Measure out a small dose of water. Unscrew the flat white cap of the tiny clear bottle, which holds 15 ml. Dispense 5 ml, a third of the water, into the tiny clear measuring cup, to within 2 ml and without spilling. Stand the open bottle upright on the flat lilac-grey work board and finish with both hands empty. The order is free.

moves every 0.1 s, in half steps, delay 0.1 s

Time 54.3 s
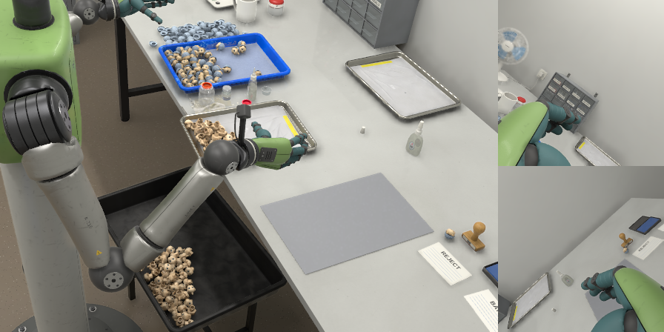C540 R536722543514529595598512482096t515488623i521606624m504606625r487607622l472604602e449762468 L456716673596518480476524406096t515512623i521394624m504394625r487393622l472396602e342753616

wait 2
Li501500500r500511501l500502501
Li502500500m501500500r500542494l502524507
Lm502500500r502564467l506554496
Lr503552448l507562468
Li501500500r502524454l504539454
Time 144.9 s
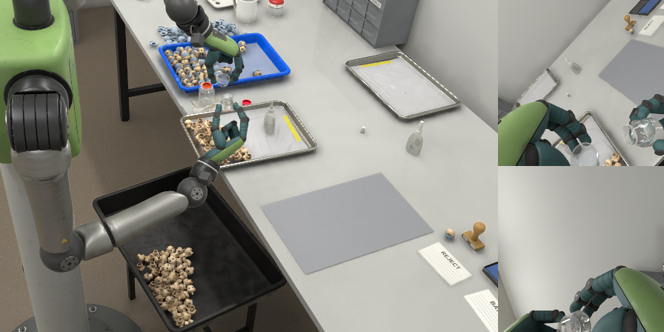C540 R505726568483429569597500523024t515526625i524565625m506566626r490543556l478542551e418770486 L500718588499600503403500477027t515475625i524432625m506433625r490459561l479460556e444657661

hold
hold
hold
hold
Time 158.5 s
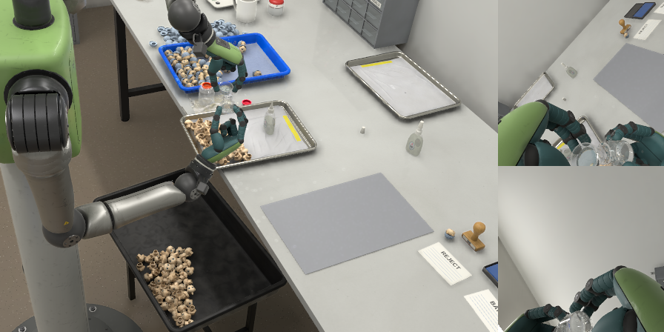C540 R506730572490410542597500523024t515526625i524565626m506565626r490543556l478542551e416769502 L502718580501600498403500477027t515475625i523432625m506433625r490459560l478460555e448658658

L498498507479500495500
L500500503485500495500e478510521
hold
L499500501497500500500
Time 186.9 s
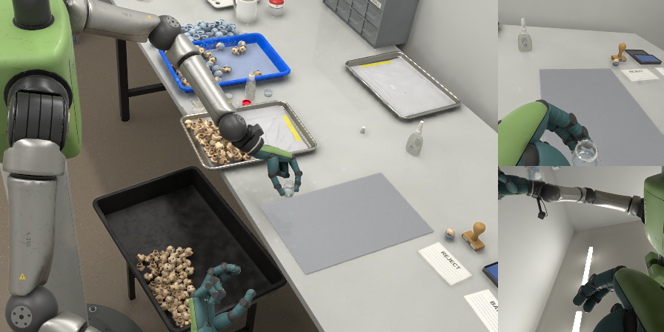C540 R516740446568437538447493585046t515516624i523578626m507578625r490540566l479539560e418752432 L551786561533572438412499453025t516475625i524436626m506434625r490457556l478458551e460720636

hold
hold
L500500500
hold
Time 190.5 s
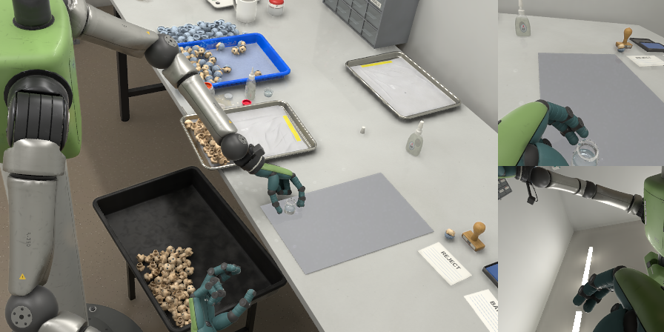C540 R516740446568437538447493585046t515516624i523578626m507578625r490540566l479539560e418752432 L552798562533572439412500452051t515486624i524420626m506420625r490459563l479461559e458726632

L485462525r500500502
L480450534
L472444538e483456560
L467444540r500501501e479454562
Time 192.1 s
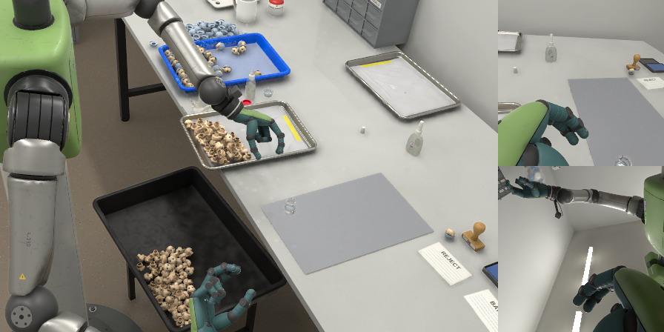C540 R516740446568437538447493585046t515516624i523578626m507578625r490540566l479539560e418752432 L535769582533572439412500452050t515486624i524421626m506420625r490460566l479460559e445706661

hold
hold
hold
hold
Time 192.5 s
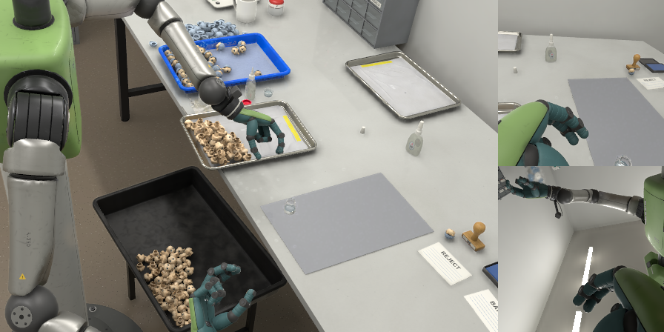C540 R516740446568437538447493585046t515516624i523578626m507578625r490540566l479539560e418752432 L535769582533572439412500452050t515486624i524421626m506420625r490460566l479460559e445706661

hold
hold
hold
hold
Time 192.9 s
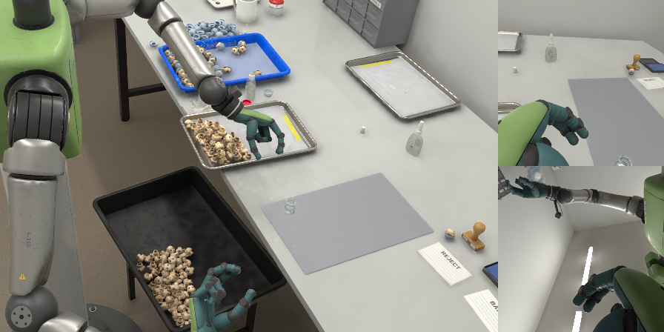C540 R516740446568437538447493585046t515516624i523578626m507578625r490540566l479539560e419752432 L535769582533572439412500452050t515486624i524421626m506420625r490460566l479460559e445706661

hold
hold
hold
hold
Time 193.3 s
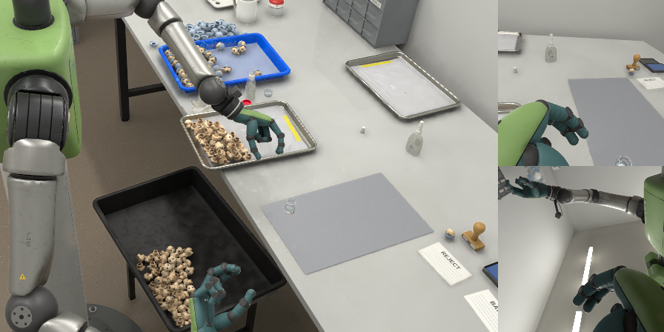C540 R516740446568437538447493585046t515516624i523578626m507578625r490540566l479539560e419752432 L535769582533572439412500452050t515486624i524421626m506420625r490460566l479460559e445706661

done
